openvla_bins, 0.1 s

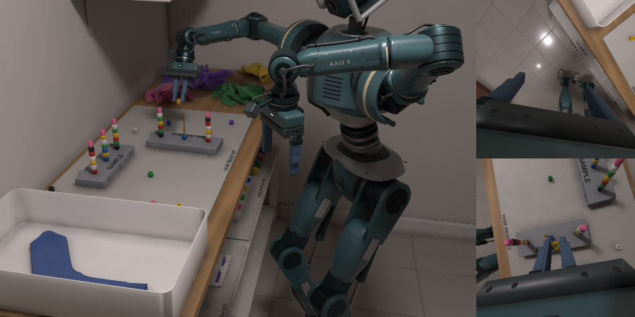R -199 -202 1773, -13 99 -4, -98 -12 18, 17. L 92 -2 1161, -1 89 46, -41 -42 81, 110. Base. Camera 805, 1 -89 -46

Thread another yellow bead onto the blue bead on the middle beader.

133 130 127 128 128 128 16 128 128 128 128 128 128 255 128 128 128
